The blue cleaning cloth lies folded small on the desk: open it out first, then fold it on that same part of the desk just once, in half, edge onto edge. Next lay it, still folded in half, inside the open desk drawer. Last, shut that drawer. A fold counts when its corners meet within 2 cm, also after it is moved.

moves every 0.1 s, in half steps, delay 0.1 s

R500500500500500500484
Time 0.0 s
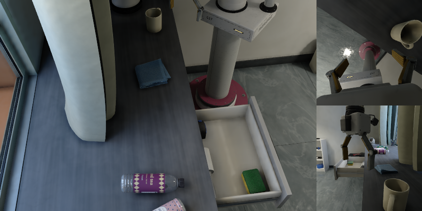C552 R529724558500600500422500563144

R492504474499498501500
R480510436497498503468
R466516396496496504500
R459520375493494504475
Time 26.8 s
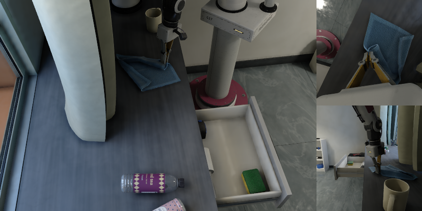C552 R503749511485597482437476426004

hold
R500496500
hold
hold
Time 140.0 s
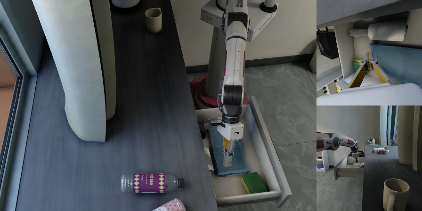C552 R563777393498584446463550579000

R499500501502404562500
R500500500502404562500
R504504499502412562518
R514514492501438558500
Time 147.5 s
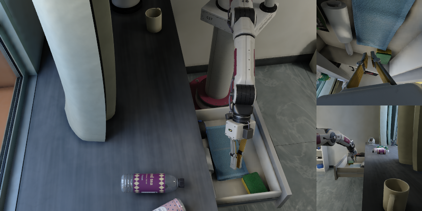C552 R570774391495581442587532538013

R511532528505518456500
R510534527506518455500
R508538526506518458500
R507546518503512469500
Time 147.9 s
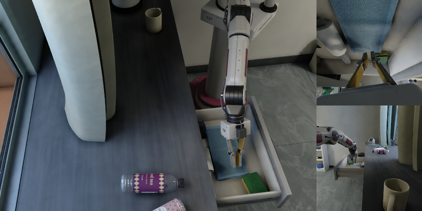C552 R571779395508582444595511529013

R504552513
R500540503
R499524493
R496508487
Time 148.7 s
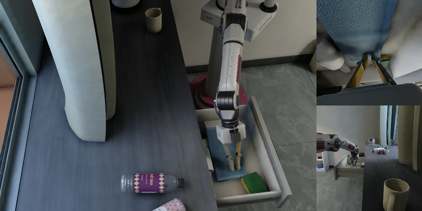C552 R571785395515582444597500525013

R490440493
R493460496
hold
hold
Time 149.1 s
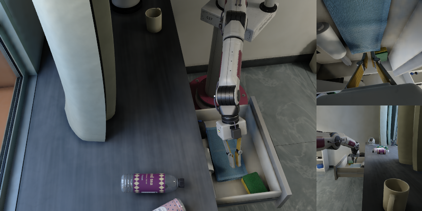C552 R570777394514582444597500525013

hold
hold
R497486486494500511496
R495472472488500522494
R493458459484500532500
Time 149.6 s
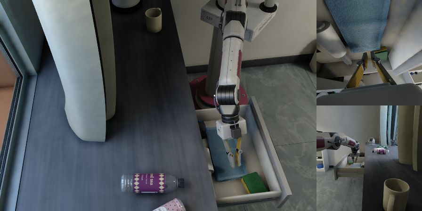C552 R570776393514582444597500526013

R493454456483500537491
R492454457484500535500
R495456460484500532500
R498470472488500522500
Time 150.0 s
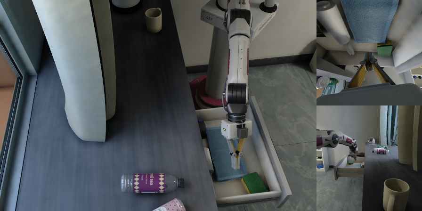C552 R569770388502579438595518525000

hold
hold
hold
hold
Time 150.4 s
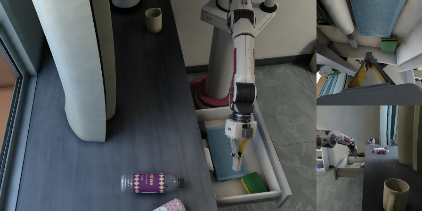C552 R568766384493574434592530524000

R497510525510502496510
R495518552520504492507
R493526579530504488510
R494534600538506485500
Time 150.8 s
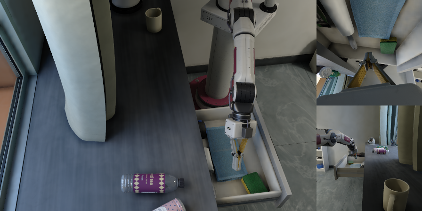C552 R568767386493577436593528524000

R493540613543506484514
R491542623547508482500
R491546626548508481503
R491556620546506481500
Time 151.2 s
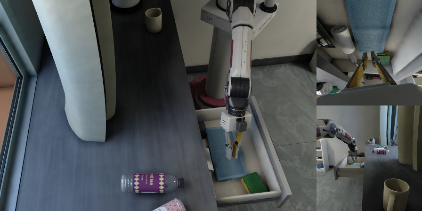C552 R567772402498588453595516525014

R493566607537506484500
R493570582526504489500
R495562555
R498542535
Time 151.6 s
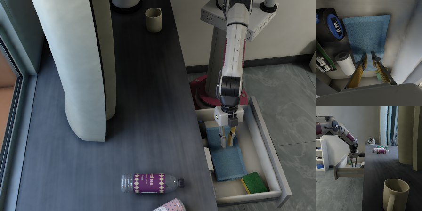C552 R566782419505596472597502524017

R500524528
R498508527
R498496521500500500497
R497468497494500503500
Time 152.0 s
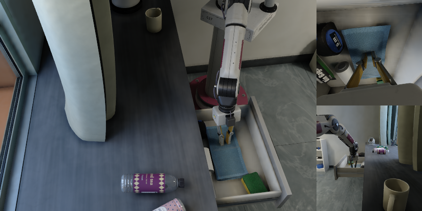C552 R566787424506596474597500523017

R496440462487502504492
R493438415476502510500
R489454380466504514500
R486474360460504516500
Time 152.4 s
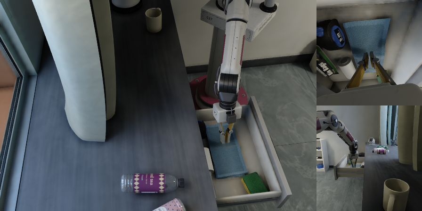C552 R565782423505596471597502523008

R488486358459506518492
R489488377463504516500
R493492404470504512500
R495494441
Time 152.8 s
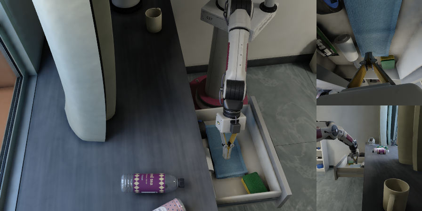C552 R563777402496588453597514519000

R499498467
R499500487
hold
hold
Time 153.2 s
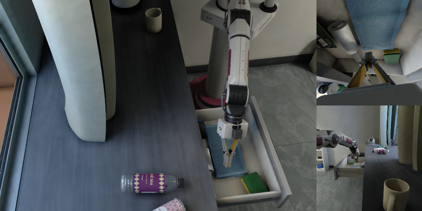C552 R562776393492583445597520516000

R503502503499500499510
R514510517506500489508
R526522533513500479513
R533534546520498469500
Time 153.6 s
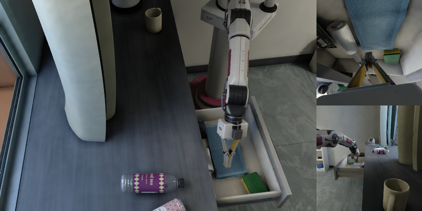C552 R563776393493583445597519516000

R536542546520498469500
R528548537516498476500
R520548523
R514538514
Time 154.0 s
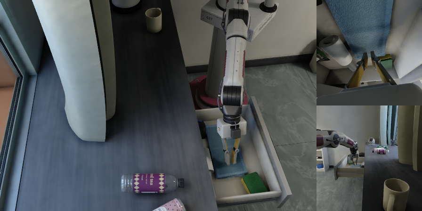C552 R568782399506588453598503518013

R515522510
R520508509
R520498509500500500497
R508474500497500503500
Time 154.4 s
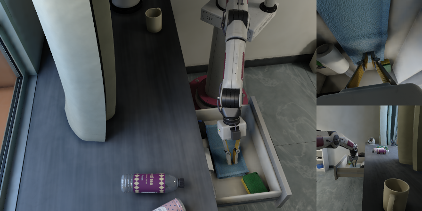C552 R570787401508589454598500518013

R495450486494500508494
R475446463486502517500
R461458446480502525495
R456478440477502528500
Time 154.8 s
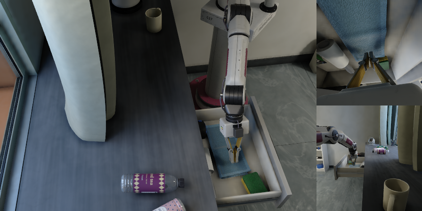C552 R571782401506588453598503518004

R458488446478502527500
R472494463484500518500
R485496479
hold
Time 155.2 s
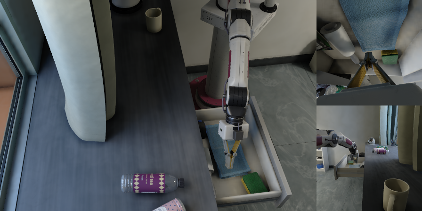C552 R564778392493582443597519516000

hold
hold
hold
R496506496493498490500
R490510493485496481500
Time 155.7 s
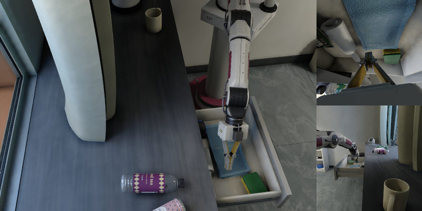C552 R563778391492580441596521516000

R485514490478494474500
R485514490476494473500
R482512490478494474500
R483514491478494474500
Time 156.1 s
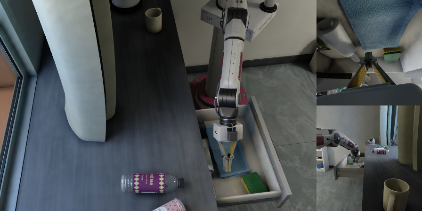C552 R562780389502575434598512517000

R482514490478494474500
R483514488479494476500
R482516490483496483500
R482520493
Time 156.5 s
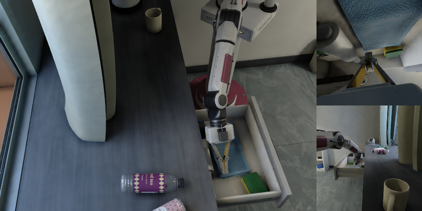C552 R559782388513566426598501519000

R482520496
R480518497499500499500
R483516497
R483516497
